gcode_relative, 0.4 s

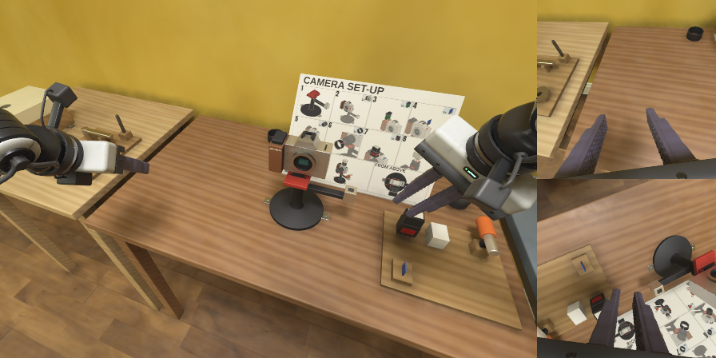R 464 -225 213, 36 12 -93, 67 66 34, 20. L 553 332 192, 67 0 -74, 0 -100 0, 61. Base. Head 3 44. Camera 152 5 557, 72 4 -69, 6 -100 0

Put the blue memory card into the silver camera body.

T1 G91 G1 X-33.9 Y-26.3 Z-59.7 A-11.7 B-1.7 C11.1 S19.9
